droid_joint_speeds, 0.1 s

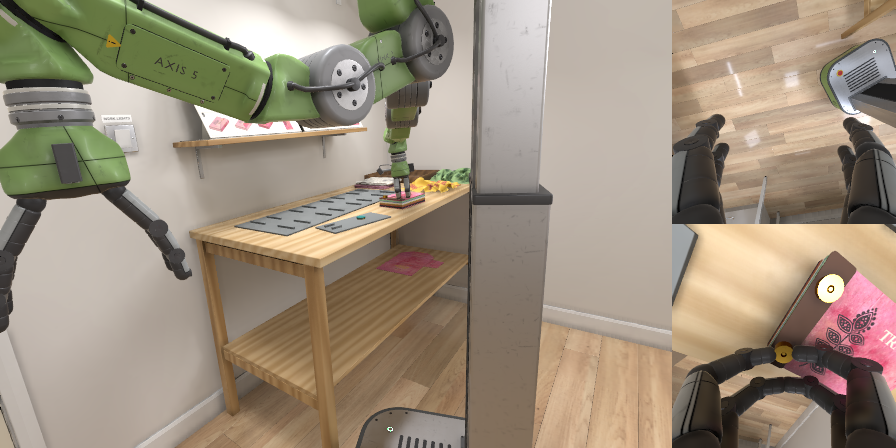R joints 77 6 54 23 25 -101 39, 164 -670 37, -10 -1 -99, 11 -99 0, 14, tips 18 -14 130, 18 15 130, -18 5 129, -18 -5 129. L joints 56 -30 88 52 124 142 124, 290 509 195, 0 0 -100, -56 -83 0, 126, tips 18 74 147, 18 -74 147, -18 -74 147, -18 74 147. Torso joints 793. Base. Camera -43 743 324, 32 -91 -25, -95 -31 -7

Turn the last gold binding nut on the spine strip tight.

[0.01, 0.11, -0.07, -0.14, 0.17, -0.14, 2.27, 1.00, 0.000, 0.000, 0.000, 0.000, 0.000, 0.000, 0.000, 0.000, 0.000, 0.000, 0.000, 0.000, 0.00, 0.01, -0.07, 0.03, 0.04, -0.06, 0.04, 0.00, 0.000, 0.000, 0.000, 0.000, 0.000, 0.000, 0.000, 0.000, 0.000, 0.000, 0.000, 0.000, 0.019, 0.000, 0.000, 0.00]
